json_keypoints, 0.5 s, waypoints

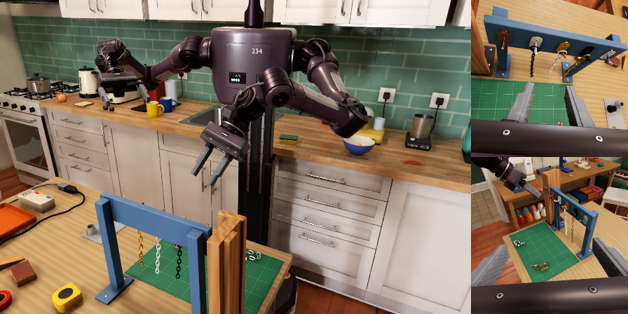R 424 -303 1298, 60 70 -39, 77 -64 3, 110. L 628 19 1188, 58 -37 -72, -27 -93 26, 40. Camera 1257 273 1540, -88 -25 -41, -27 96 1
{"right": {"points": [352.1, -387.7, 1344.2, 373.8, -262.0, 1295.6, 473.8, -344.9, 1299.6]}, "left": {"points": [557.9, 64.0, 1275.0, 619.4, -8.5, 1195.8, 635.7, 46.9, 1180.4]}}

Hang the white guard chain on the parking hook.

{"right": {"points": [351.6, -387.5, 1344.3, 373.2, -261.8, 1295.7, 473.4, -344.7, 1299.9]}, "left": {"points": [582.5, -29.9, 1219.9, 662.8, -76.3, 1138.0, 674.3, -17.6, 1137.9]}}
